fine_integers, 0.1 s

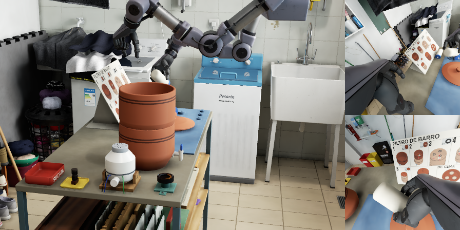R 513 -176 236, -17 72 -67, 90 -17 -40, 43, tips 15 18 124, 23 76 126, 5 76 125, -12 43 56, -28 40 51. L 617 163 414, -16 -8 -98, -79 61 8, 41, tips 15 -8 125, 24 -84 126, 5 -43 74, -11 -40 66, -27 -38 60. Base. Camera 344 2094 754, 5 -96 -29, -100 -5 2
51263,-17642,23606,-19181,-13438,-3829,4267,1488,1824,12445,2308,7578,12554,500,7603,12531,-1181,4326,5557,-2773,4006,5073,61654,16298,41410,13081,-26626,12,4080,1523,-808,12454,2389,-8440,12568,500,-4337,7448,-1131,-4025,6649,-2704,-3760,5954,0,0,0

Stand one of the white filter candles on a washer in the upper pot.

53352,-12930,25895,-17647,-13216,-4579,2815,2022,5629,11140,2111,5453,12037,500,5620,11908,-1162,4247,5629,-2742,3972,5106,62692,13526,42118,12111,-26613,163,4097,1534,-796,12453,2410,-8458,12569,500,-4382,7447,-1133,-3981,6642,-2706,-3760,5982,3,-2,0
